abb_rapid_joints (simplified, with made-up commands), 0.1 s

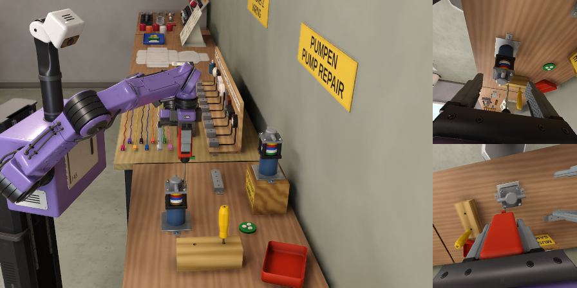R joints 137 -1 69 72 -4 -109 79, 440 74 306, -1 -1 -100, -34 94 0, 46. L joints 149 89 54 137 -35 -87 5, 367 196 231, 19 -52 -83, 94 34 0, 80. Torso joints 728. Base. Camera 814 -1216 938, -19 88 -43, 97 23 4
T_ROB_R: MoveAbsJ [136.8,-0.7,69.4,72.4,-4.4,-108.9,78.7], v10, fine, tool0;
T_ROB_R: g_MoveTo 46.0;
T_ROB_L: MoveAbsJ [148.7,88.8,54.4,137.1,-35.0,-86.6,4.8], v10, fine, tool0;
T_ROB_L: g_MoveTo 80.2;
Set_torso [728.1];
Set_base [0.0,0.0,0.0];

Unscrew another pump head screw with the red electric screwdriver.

T_ROB_R: MoveAbsJ [136.8,-0.5,69.2,73.2,-4.8,-108.3,78.6], v40, fine, tool0;
T_ROB_R: g_MoveTo 36.0;
T_ROB_L: MoveAbsJ [148.7,88.8,54.4,137.2,-35.1,-86.5,5.0], v10, fine, tool0;
